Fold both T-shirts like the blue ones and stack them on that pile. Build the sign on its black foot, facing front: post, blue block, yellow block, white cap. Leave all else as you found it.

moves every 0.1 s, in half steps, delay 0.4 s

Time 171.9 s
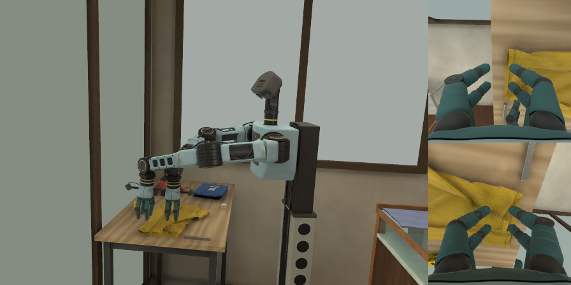C509 R455641603499600500506500400029t519477631i519523631m481523631r481477631e488561668 L426637587493600501510500599031t519523631i519477631m481476631r481523631e494562550

R539478560500470498500e496472566
R535484555502474498500e499478556
R532488547502478498500e500486544
R525494536502484500500e501488532
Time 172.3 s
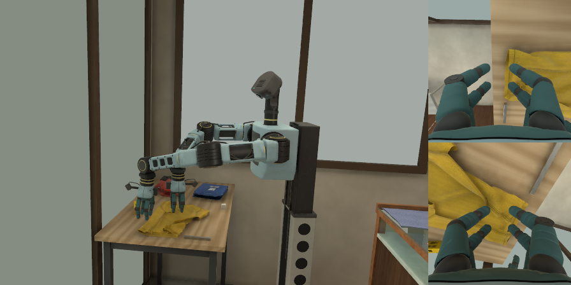C509 R460635611499600500526500404029t519477631i519523631m481523631r481477631e486555679 L426637587493600501510500599031t519523631i519477631m481476631r481523631e494562550

R516496523500490500500
hold
R505498506
hold
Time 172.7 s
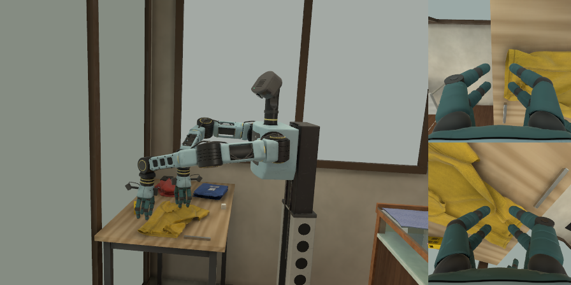C509 R464633619499600500538500408029t519477631i519523631m481523631r481477631e486552688 L426637587493600501510500599031t519523631i519477631m481476631r481523631e494562550

hold
hold
R509500511500492500500m500499500r500501500
R518500524500484500500
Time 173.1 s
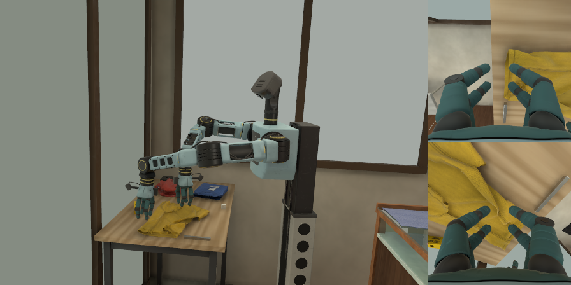C509 R465633620499600500540500408029t519477631i519523631m481523631r481477631e486551689 L426637587493600501510500599031t519523631i519477631m481476631r481523631e494561550

R529502541500474500500
R538504551500468500500
R543506560500462498500
R545510562502460498500
R547514562502458498500
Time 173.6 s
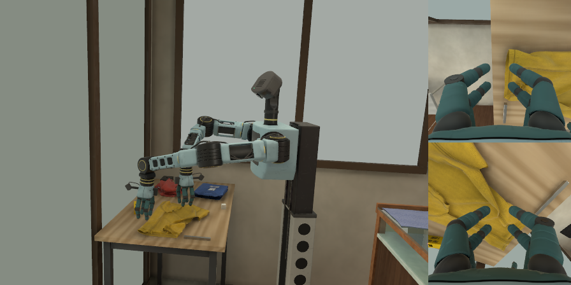C509 R467633623499600500546500411029t519477631i519523631m481522631r481477631e487551692 L426637587493600501510500599031t519523631i519477631m481476631r481523631e494561550

R545516562502458500500
R545520562500458500500e516498550
R543522562500458500500
R545526560500458498500
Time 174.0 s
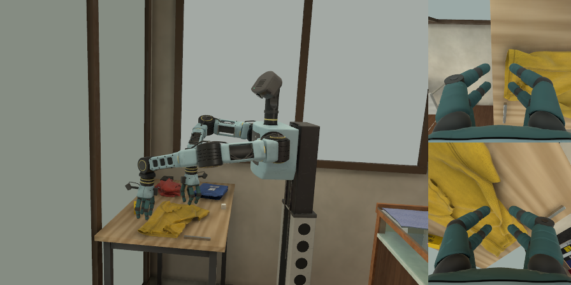C509 R473635632500600500563500423029t519477631i519523631m481522631r481478631e488550701 L426637587493600501510500599031t519523631i519477631m481476631r481523631e494561550

R543530560500458498500
R543538560502458498500
R543548560502458500500
R540560554502462500500
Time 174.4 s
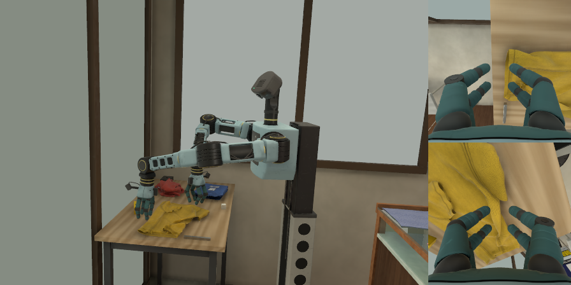C509 R480638642500600500579500439029t519477631i519523631m481522631r481478631e491550710 L426637587493600501510500599031t519523631i519477631m481476631r481523631e494562550

R536566547500468500500
R527562536500476500500e512544527
R522550528500482500500e512542521
R515532517
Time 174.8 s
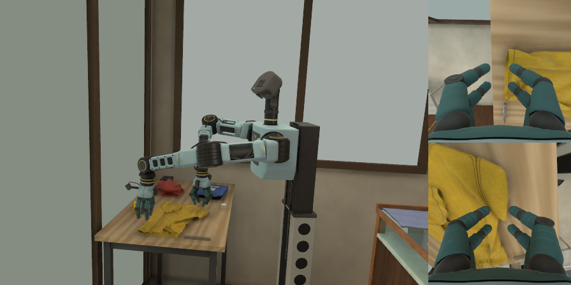C509 R486645651500600500591500458029t519477631i519523631m481522631r481478631e494552717 L426637587493600501510500599031t519523631i519477631m481476631r481523631e494562550

hold
hold
R502502500
hold
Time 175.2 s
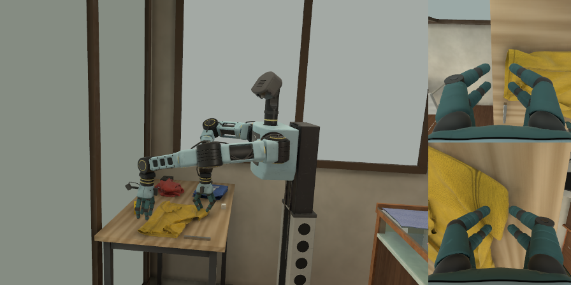C509 R489654656500600500595500468029t519477631i519523631m481522631r481478631e495558720 L426637587493600501510500599031t519523631i519477631m481476631r481523631e494562550

hold
hold
hold
hold
R500500498
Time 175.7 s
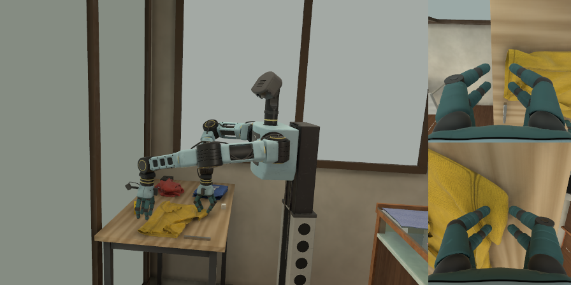C509 R489655656500600500595500469029t519477631i519523631m481522631r481478631e495558721 L426637587493600501510500599031t519523631i519477631m481476631r481523631e494562550

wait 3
R502500500
R502510502
R500520504
R498526504
R498526504
R500520502
R502514502
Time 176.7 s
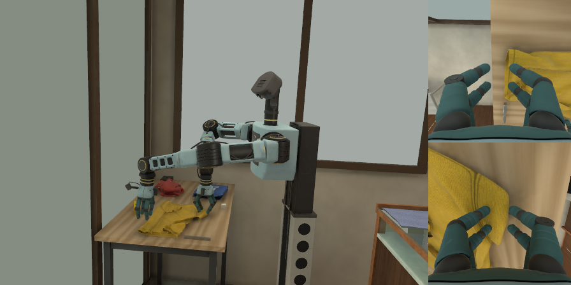C509 R489655656500600500595500469029t519477631i519523631m481522631r481478631e495559720 L426637587493600501510500599031t519523631i519477631m481476631r481523631e494562550

hold
R502506500
R502506500r500499501
L502500500
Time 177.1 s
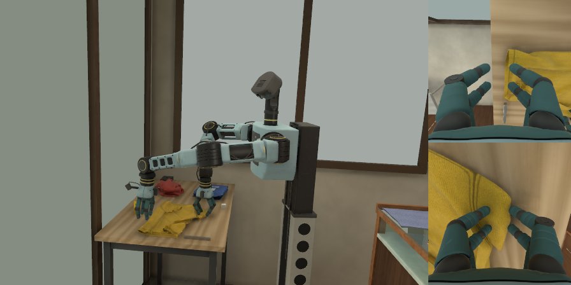C509 R488659657500600500595500469029t519477631i519523631m481522631r481478631e495561720 L426637587493600501510500599031t519523631i519477631m481476631r481523631e494562550

Rr500498501
hold
Rr500497501
hold
Rt500505500i500495500m500496500r500502501
R502504502r500503501
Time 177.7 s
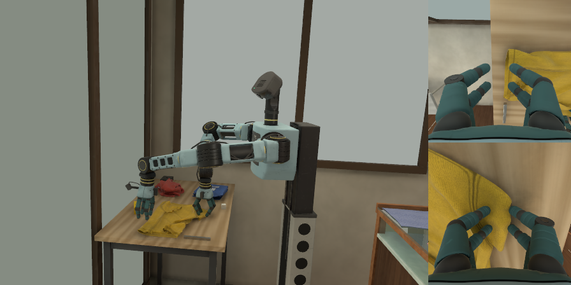C509 R488659657499600500595501469029t519478631i519523631m481522631r481479630e495561720 L426637587493600501510500599031t519523631i519477631m481476631r481523631e494562550

R500504502t500505500m500496500r500503501
R500504502t500505500i500495500m500496500r500504500
R498504502t500505500i500495500m500496500
R498504502t500505500m500496500r500504500
R498504502t500505500i500495500m500496500r500503501
R498504504t500505500i500495500m500496500r500503501
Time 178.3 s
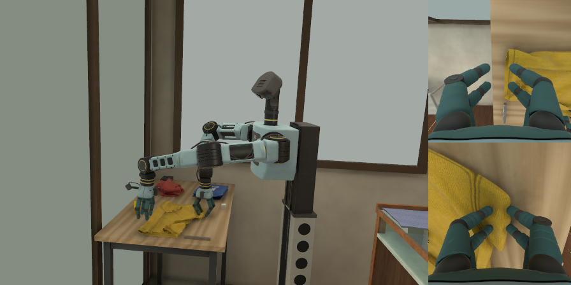C509 R488659657499600500595501469019t519483631i519518631m481519631r481481631e495561720 L426637587493600501510500599031t519523631i519477631m481476631r481523631e494562550

R496504504t500505500i500495500m500496500r500503501
R496504504t500505500i500495500m500495500r500504501
Rt500505500i500495500m500495500r500504501
R498504502t500506500i500494500m500495500r500504501
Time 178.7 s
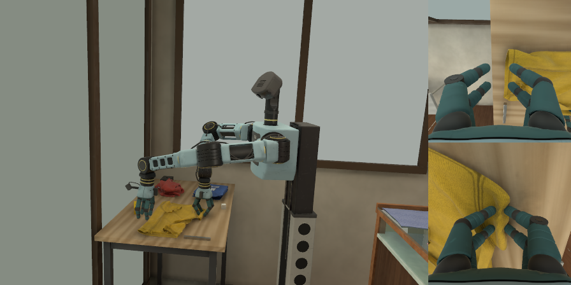C509 R487659657499600500595501469009t519488631i519513631m481514631r481484630e495561720 L426637587493600501510500599031t519523631i519477631m481476631r481523631e494562550

Rt500506499i500493499m500495500r500504500
R502504500t500502499i500497499m500494500r500505500
Rm500493499r500505500
Rm500492499r500501500
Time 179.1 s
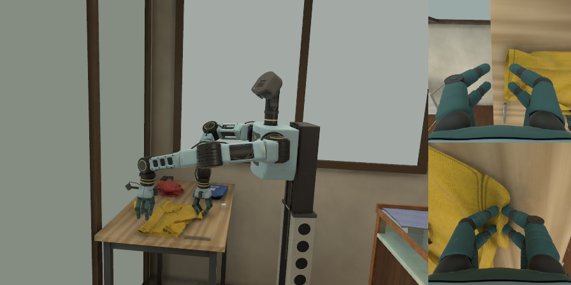C509 R486659658499600500595501469002t519492632i519511632m481511631r481488631e495561720 L426637587493600501510500599031t519523631i519477631m481476631r481523631e494562550

Rt500507497i500488495m500489495r500508496
Rt500517491i500474486m500475485r500523487
Rt500525485i500463475m500465474r500535477
Rt500527483i500460471m500462471r500538474
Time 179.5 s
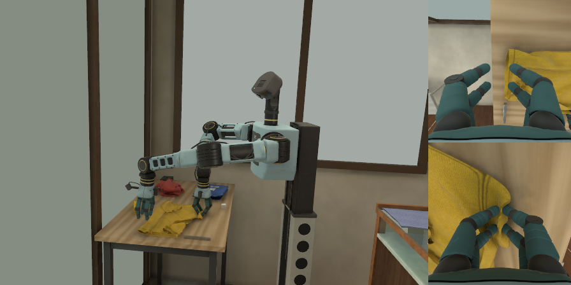C509 R486659658499600500595500469001t519493632i519511632m481508633r481489631e495561720 L426637587493600501510500599031t519523631i519477631m481476631r481523631e494562550

Rr500537474
Rm500463471
R504502500
R502494502502498498500
R502482504502496498500
R497466508
R493452511500494498500
R487446515500492496500
R480448518498490496500
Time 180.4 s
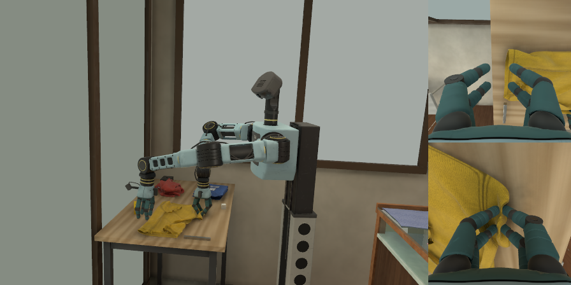C509 R486658658500600500595500470000t519494631i519510632m481507632r481490631e495560720 L426637587493600501510500599031t519523631i519477631m481476631r481523631e494562550

R470452520499490494500
R462458519499490492500
R454466518499490492500
R450474518499488492500
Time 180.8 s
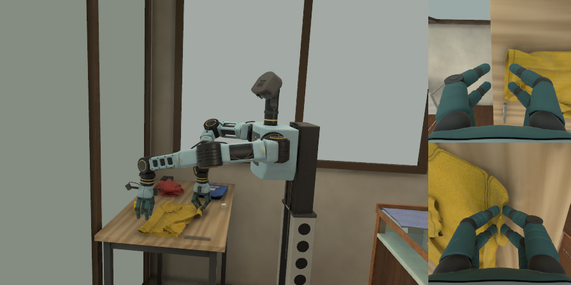C509 R484651660502600500596499473000t519494631i519510632m481507632r481490631e497556724 L426637587493600501510500599031t519523631i519477631m481476631r481523631e494562550

R446484517499488492500e495492492
R442492517499488492500
R442500515499490492500
R441506513499490492500
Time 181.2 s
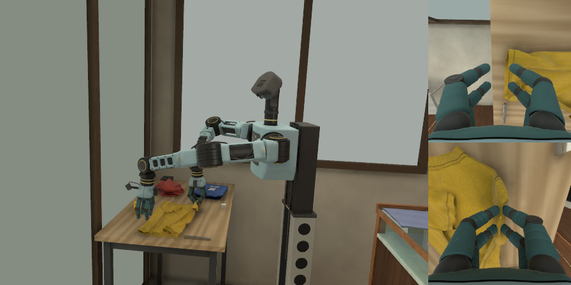C509 R477646663506600500598494479000t519494631i519510632m481507632r481490631e499554726 L426637587493600501510500599031t519523631i519477631m481476631r481523631e494562550

R443512513499490492500
R443516511499490494500
R445522511499490494500
R449528510499490494500
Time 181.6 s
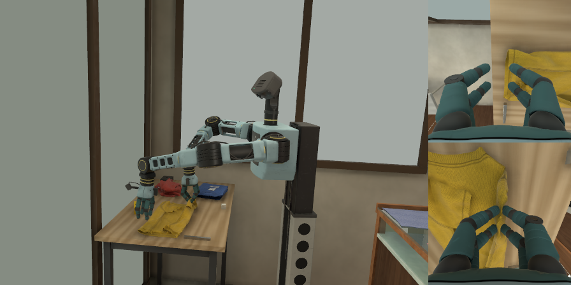C509 R468645665511599499598489484000t519494631i519510632m481507632r481490631e497554724 L426637587493600501510500599031t519523631i519477631m481476631r481523631e494562550

R455532508498492496500
R463534505498494496500
R474532504498496498500
R482526502498496498500
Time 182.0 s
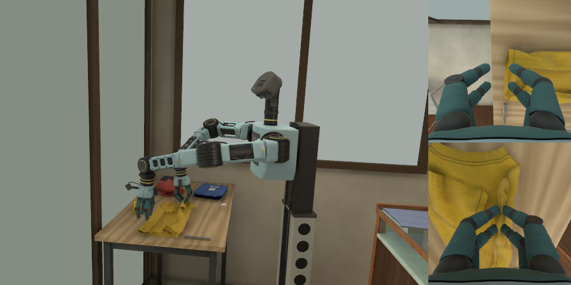C509 R459648667515599499598485490000t519494631i519510632m481507632r481490631e495558719 L426637587493600501510500599031t519523631i519477631m481476631r481523631e494562550

R488516501
hold
hold
hold
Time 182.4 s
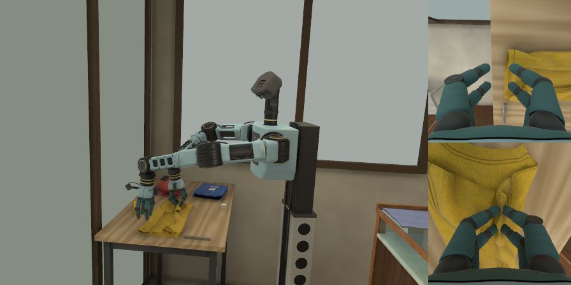C509 R454653667518598499598482493000t519494631i519510632m481507632r481490631e493562716 L426637587493600501510500599031t519523631i519477631m481476631r481523631e494562550

hold
R500498502m500463472
R498498502500500504500t499517489i500471481m500473481r500527483
R494498501t499498497i500493494m500496494r500505495
R494498501501502506500t499485500i500511499m500514499r500489500e498492496
R494498501501502506500t500483501i500515500m500516500r500486501
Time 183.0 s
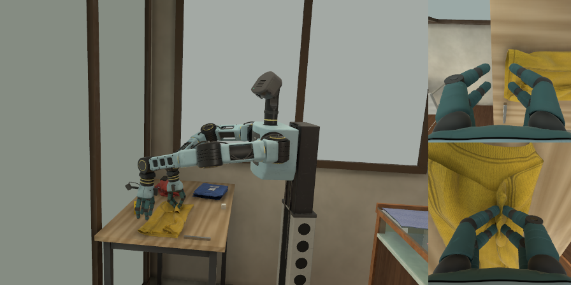C509 R453654668518598499598482494000t519494631i519510632m481507632r481490631e493563715 L426637587493600501510500599031t519523631i519477631m481476631r481523631e494562550

R494496501501502506500t500484501i500516501m500517501r500484502
R494498501501500506500t500494500i500508500m500508500r500492501
R494498501499500506500i500502500m500502500r500498500
R490498501499500506500t500502500
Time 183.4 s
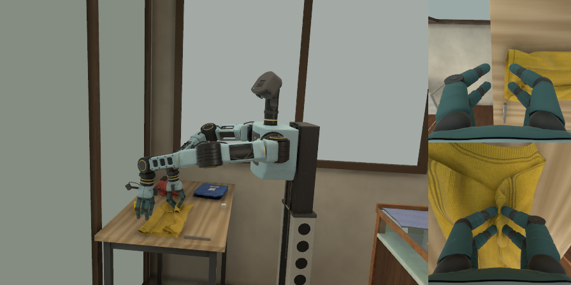C509 R452654668515599499599485493018t518482631i519516631m481516631r481484630e493562715 L426637587493600501510500599031t519523631i519477631m481476631r481523631e494562550

R486496501501500508500
R478494502501500512500
R476490504503500516500
R480482504503506514500
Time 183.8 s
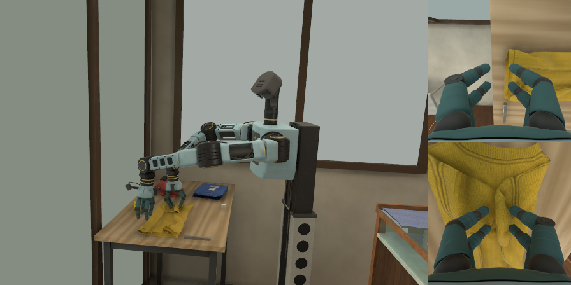C509 R450654668512599499599488493031t518476631i519524631m481524631r481476631e493562715 L426637587493600501510500599031t519523631i519477631m481476631r481523631e494562550

R490472505503510512500
R499464506501512508500
R503462506501512506500
R508460505500510504500
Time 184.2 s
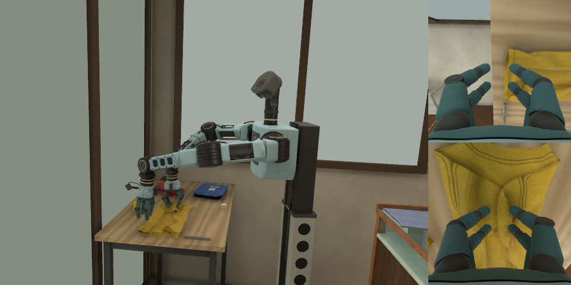C509 R446653669506600500600494492030t518477631i519523631m481523631r481476631e493561715 L426637587493600501510500599031t519523631i519477631m481476631r481523631e494562550

R508460503500510504500
R508462503500508502500e505476508
R510464501500508502500
R510470501
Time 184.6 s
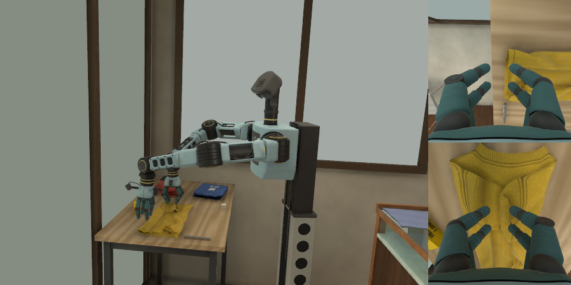C509 R446648670502600500599498486030t518477631i519523631m481523631r481476631e494557718 L426637587493600501510500599031t519523631i519477631m481476631r481523631e494562550

R508476501
R506484501500502500500
R504492500
hold
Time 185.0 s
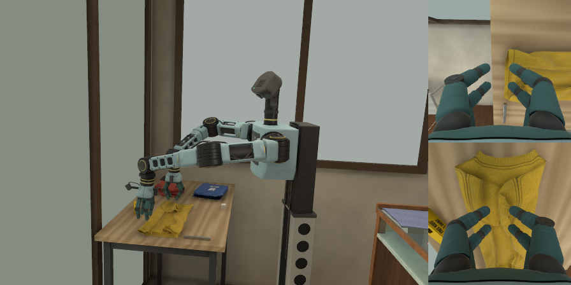C509 R447642670500600500598500482030t518477631i519523631m481523631r481476631e495554720 L426637587493600501510500599031t519523631i519477631m481476631r481523631e494562550

hold
R507496511500508500500t500494500i500506500m500506500r500494500
R514492523500518500500t500490500i500510500m500510500r500490500
R524486542500530500500i500509500m500509500r500491500
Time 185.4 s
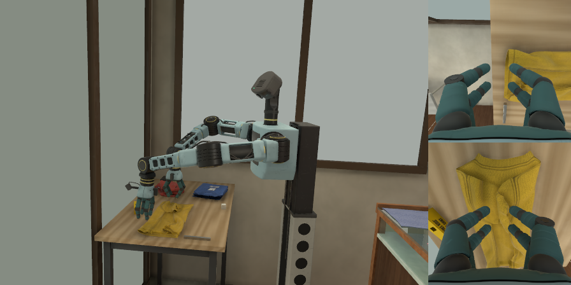C509 R448641670500600500598500481030t518477631i519523631m481523631r481476631e496553721 L426637587493600501510500599031t519523631i519477631m481476631r481523631e494562550

R531482555500540500500
R535480563500546500500
R536480567502550500500r500499500
R536480567502550500500
R539482566500550500500e546490546
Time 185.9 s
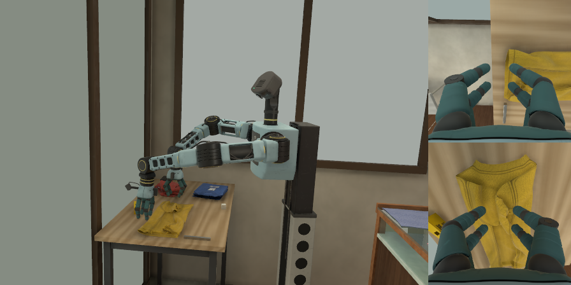C509 R449639674500600500596500471047t518468631i519532631m481532631r481468631e499552726 L426637587493600501510500599031t519523631i519477631m481476631r481523631e494562550

R539482566500550500500e554492549
R539484566500550500500e552502545
R537484565500550500500e556514545
R537486565500550498500e559516543
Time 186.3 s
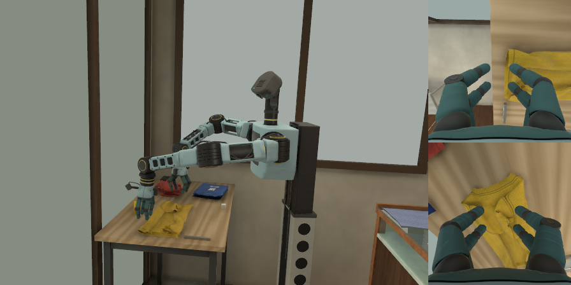C509 R454637684500600500585500448049t518467631i519533631m481533631r481467631e506551734 L426637587493600501510500599031t519523631i519477631m481476631r481523631e494562550

R537486565500550498500
R537488563500552500500
R537488563502552500500
R537490563502550500500
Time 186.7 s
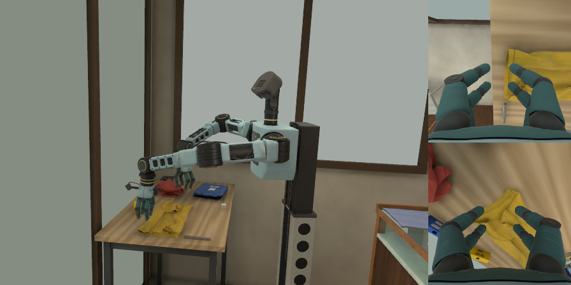C509 R460634695499600500568500427049t518467631i519533631m481533631r481467631e516551742 L426637587493600501510500599031t519523631i519477631m481476631r481523631e494562550

R537492563500550498500
R537492561500550500500
R537492561500550500500
R537492559500550500500
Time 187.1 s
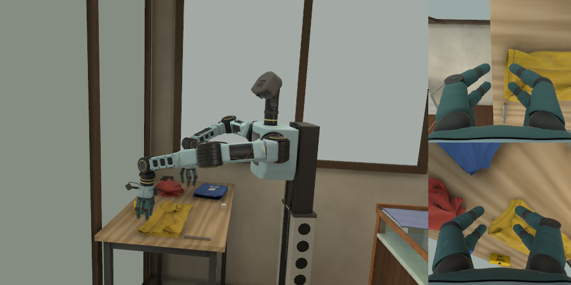C509 R465632705499600500546500411049t518467631i519533631m481533631r481467631e526553748 L426637587493600501510500599031t519523631i519477631m481476631r481523631e494562550

R537494559500550500500
R537494559502550498500
R535496559502550500500
R535496559502550500500
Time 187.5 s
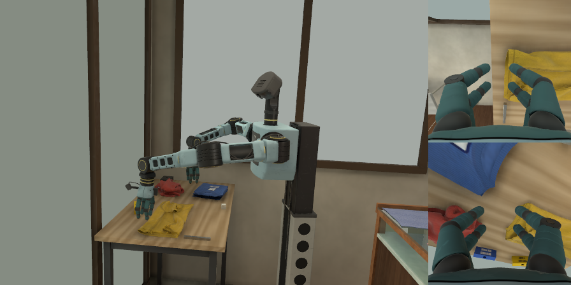C509 R470631715499600500521500402049t518467631i519533631m481533631r481467631e536556752 L426637587493600501510500599031t519523631i519477631m481476631r481523631e494562550

R535498559500550500500
R537498557500552500500
R537498557500552500500
R537498557500552500500
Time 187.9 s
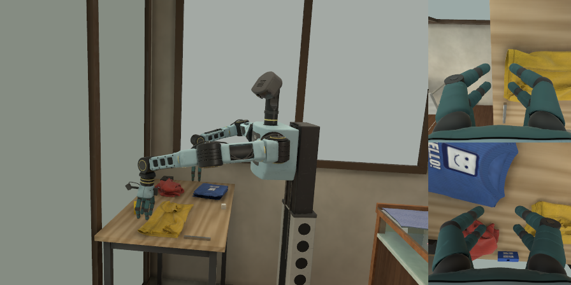C509 R475631724500600500494500400049t518467631i519533631m481533631r481467631e546559754 L426637587493600501510500599031t519523631i519477631m481476631r481523631e494562550

R537500559500550500500
R539502560502550498500
R539502560502550498500e547520494
R539504560502550498500e543520494
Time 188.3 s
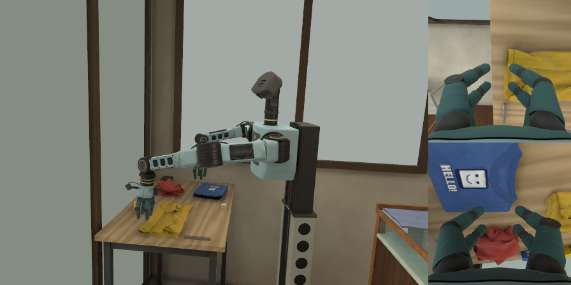C509 R480631733499600500467500405049t518467631i519533631m481533631r481467631e554562754 L426637587493600501510500599031t519523631i519477631m481476631r481523631e494562550

R539504560500550500500
R539508558500550500500
R539506558500550500500
R539508558500550500500
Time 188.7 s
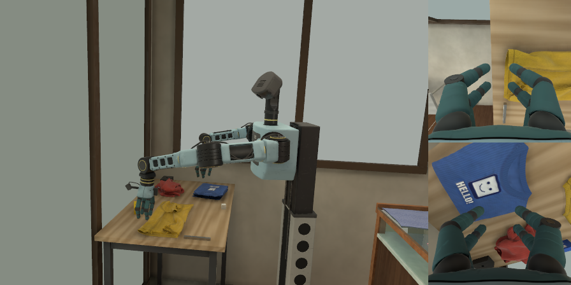C509 R486631743500600500443500418049t518467631i519533631m481533631r481467631e562564754 L426637587493600501510500599031t519523631i519477631m481476631r481523631e494562550

R539510556502550500500
R537510555502550500500
R536512553502550500500e523512492
R536512553500550500500
